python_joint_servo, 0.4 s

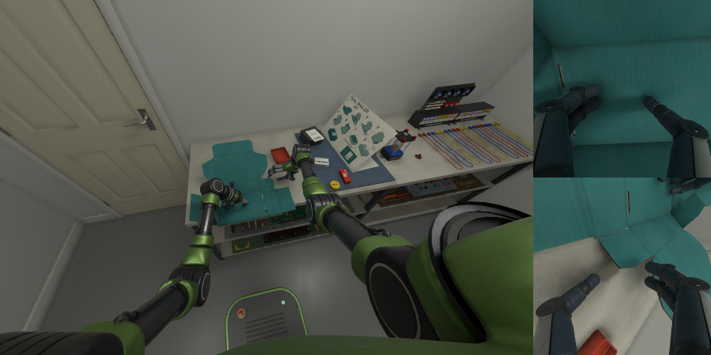R joints 8 38 47 8 -80 -92, 708 -190 52, 16 73 -66, 1 67 74, 62, tips 0 -40 145, 12 40 147, -12 39 147. L joints -12 17 80 38 -85 91, 584 46 20, 17 0 -98, -15 -99 -3, 60, tips 0 39 145, 12 -38 146, -12 -39 146. Torso joints 645. Base. Head -12 52. Camera 103 -16 844, 60 -13 -79, -21 -98 0
right.servo_j([0.142, 0.670, 0.822, 0.148, -1.402, -1.611])
right.gripper.move(0.062)
right.move_thumb(0.000, -0.040, 0.145)
right.move_index(0.012, 0.040, 0.147)
right.move_middle(-0.012, 0.039, 0.147)
left.servo_j([-0.215, 0.289, 1.400, 0.663, -1.490, 1.586])
left.gripper.move(0.060)
left.move_thumb(0.000, 0.039, 0.145)
left.move_index(0.012, -0.038, 0.146)
left.move_middle(-0.012, -0.039, 0.146)
torso.move(0.645)
base.move(0.000, 0.000, 0.000)
head.move(-0.208, 0.906)

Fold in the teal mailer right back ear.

right.servo_j([0.140, 0.687, 0.794, 0.148, -1.393, -1.609])
left.servo_j([-0.220, 0.291, 1.363, 0.647, -1.460, 1.569])
left.gripper.move(0.065)
left.move_thumb(0.000, 0.043, 0.147)
left.move_index(0.012, -0.038, 0.147)
left.move_middle(-0.012, -0.039, 0.148)
torso.move(0.643)
head.move(-0.206, 0.907)
